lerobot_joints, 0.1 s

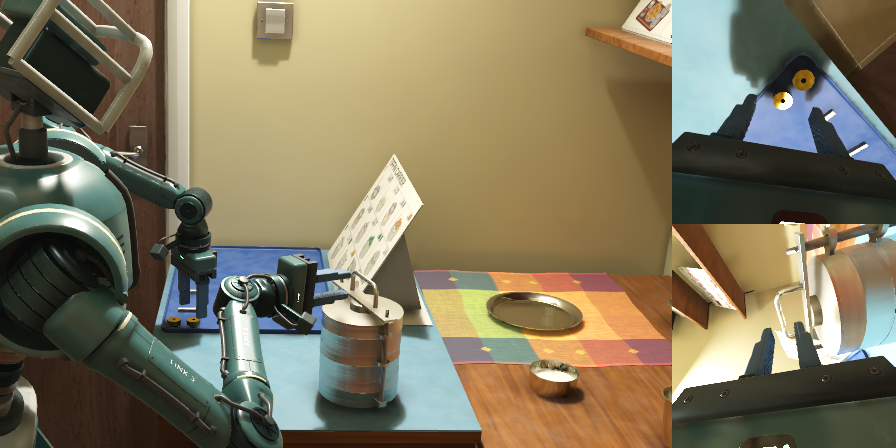R joints 46 10 -74 108 -27 -64 -20, 504 108 215, 91 40 -8, -8 -2 -100, 26. L joints 84 96 -107 119 79 -70 44, 297 444 50, 0 1 -100, -33 94 1, 66. Torso joints 375. Base. Camera 91 -1306 797, 26 92 -31, 97 -26 5
{"right_j1.pos": 45.8, "right_j2.pos": 10.1, "right_j3.pos": -74.2, "right_j4.pos": 107.9, "right_j5.pos": -27.4, "right_j6.pos": -64.5, "right_j7.pos": -20.1, "right_grip.pos": 24, "left_j1.pos": 84.2, "left_j2.pos": 96.3, "left_j3.pos": -107.3, "left_j4.pos": 118.5, "left_j5.pos": 78.8, "left_j6.pos": -70.0, "left_j7.pos": 43.5, "left_grip.pos": 60, "t1.pos": 374.9, "forward.pos": 0.0, "left.pos": 0.0, "turn_left.pos": 0.0}

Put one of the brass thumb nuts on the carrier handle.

{"right_j1.pos": 46.7, "right_j2.pos": 8.9, "right_j3.pos": -73.7, "right_j4.pos": 104.8, "right_j5.pos": -26.9, "right_j6.pos": -62.6, "right_j7.pos": -19.6, "right_grip.pos": 24, "left_j1.pos": 82.4, "left_j2.pos": 95.4, "left_j3.pos": -108.8, "left_j4.pos": 117.6, "left_j5.pos": 77.3, "left_j6.pos": -66.2, "left_j7.pos": 44.3, "left_grip.pos": 32, "t1.pos": 374.9, "forward.pos": -0.2, "left.pos": 0.2, "turn_left.pos": 0.0}
